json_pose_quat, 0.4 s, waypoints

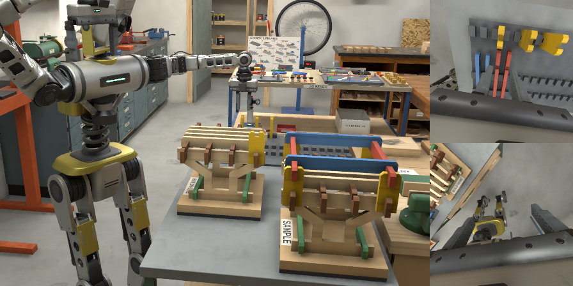R 300 -200 491, 0 0 -100, 0 -100 0, 110. L 129 655 157, 1 0 -100, 89 45 1, 33. Base. Camera 1329 -901 661, -62 71 -32, 75 66 1
{"right": {"position": [0.300, -0.200, 0.491], "rotation": [0.000, -1.000, 0.000, 0.000], "gripper": 0.110}, "left": {"position": [0.129, 0.655, 0.157], "rotation": [0.004, 0.523, 0.853, 0.001], "gripper": 0.033}, "base": [0.000, 0.000, 0.000]}

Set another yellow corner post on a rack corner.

{"left": {"position": [0.092, 0.697, 0.146], "rotation": [0.000, 0.476, 0.880, 0.003]}}
